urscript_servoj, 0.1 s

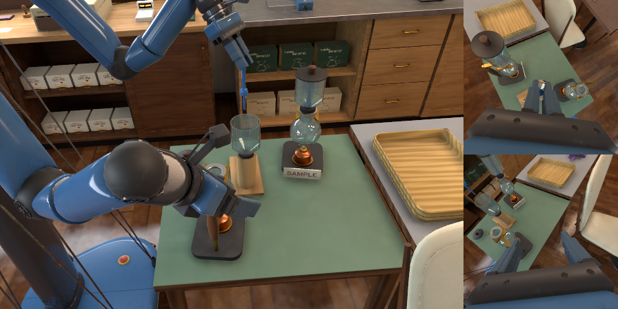R joints 34 21 108 45 -107 128, 562 -358 1135, 54 45 -71, 64 -77 0, 80. L joints -8 28 110 18 -105 159, 620 71 1177, 46 -37 -81, -62 -78 0, 12. Torso joints 786. Base. Camera 552 -797 1583, 2 77 -63, 100 -6 -4
servoj([0.5948, 0.3642, 1.8776, 0.7905, -1.8614, 2.2380]) # right
rq_move(38) # right
servoj([-0.1449, 0.4872, 1.9244, 0.3107, -1.8378, 2.7821]) # left
rq_move(222) # left
set_torso([0.786])
set_base([0.000, 0.000, 0.0000])

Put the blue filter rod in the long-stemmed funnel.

servoj([0.5937, 0.3638, 1.8801, 0.7902, -1.8621, 2.2396]) # right
servoj([-0.1899, 0.4891, 1.8984, 0.3088, -1.8144, 2.7760]) # left
rq_move(255) # left
set_base([0.000, 0.000, 0.0001])
